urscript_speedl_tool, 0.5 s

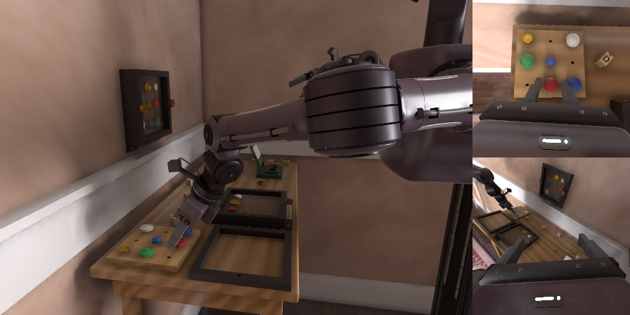R 235 33 1128, -87 36 -34, -45 -31 84, 110. L -132 344 636, -51 85 14, 27 0 96, 41. Base. Camera 383, 0 25 97, 100 0 0

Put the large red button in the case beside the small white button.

speedl(in_tool([0.000, 0.000, 0.000, 0.00, 0.00, 0.00]), a=5) # right
rq_move(0) # right
speedl(in_tool([-0.005, 0.000, 0.011, 0.00, 0.00, 0.00]), a=5) # left
rq_move(254) # left
set_base([0.000, 0.000, 0.000])
